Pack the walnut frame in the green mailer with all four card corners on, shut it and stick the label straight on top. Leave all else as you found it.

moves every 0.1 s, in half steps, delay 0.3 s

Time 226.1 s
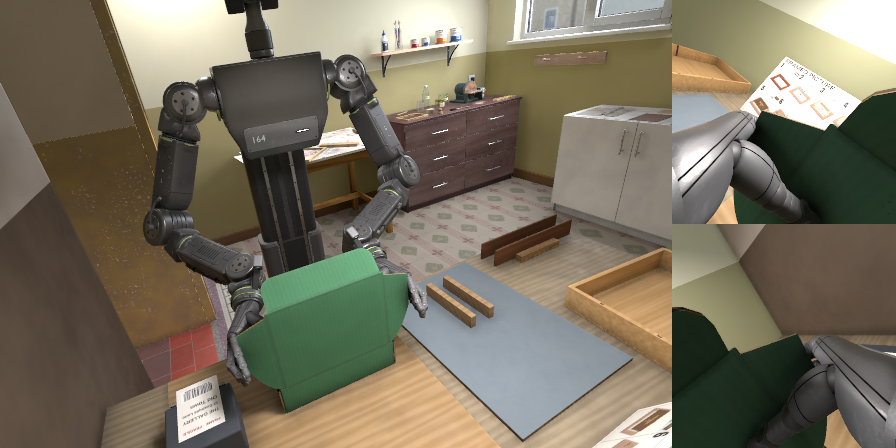C525 R454606363570534438434501425081t513490603i518590604m503590605r489590602l476588586e380580453 L511607385482534408402500520081t512511603i518412605m503410605r489410602l476413586e532580495

R527498536500492502500i500495502 L465498511i500499500
R516500522500486502500i500494502 L459500510500498498500
R498500502500484502500i500494502 L462500509500508500500
R476498479500484500500 L480502506500514500500
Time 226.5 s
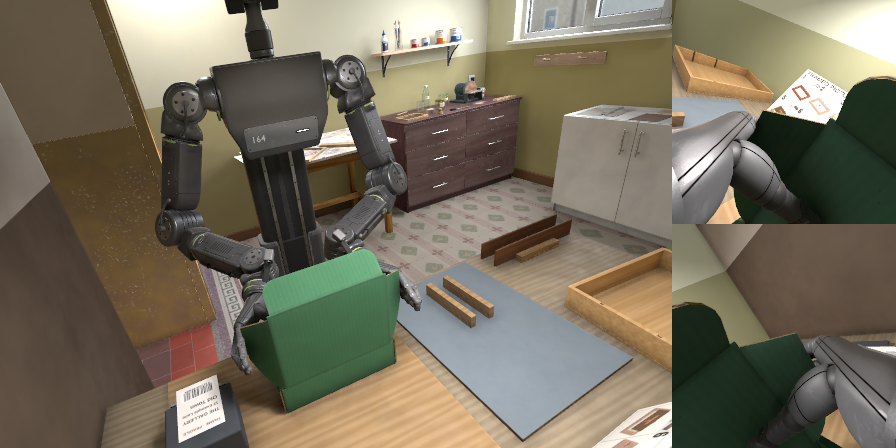C525 R455606368565534432428501431081t513490603i518593603m503590605r489590602l476588586e385583458 L509606388499534406400500501081t512511603i518412605m503410605r489410602l476413586e523582493

R461494470500484500500 L505500503500516500500e519500518
R452482486500482500500 L534498503500516500500
R450470515500482500500i500497501 L551492508498516500500i500501500e544496535
R456464534500482500500i500499500 L543480529498516500500e552494547
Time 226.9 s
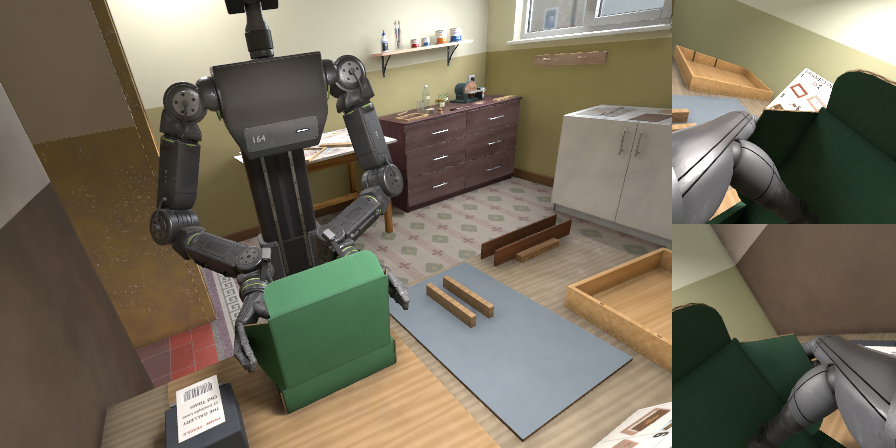C525 R455606368570534438433500425081t513490603i518587604m503590605r489590602l476588586e382582457 L504606389496535406400500504081t512510603i518409604m503410605r489410602l476413586e520583493

R466468538498486500500i500502500 L525468550498518500500i500501500e554492556
R480478527498490500500i500504499 L509464555500516500500
L503470547500514500500
L500482531500510500500
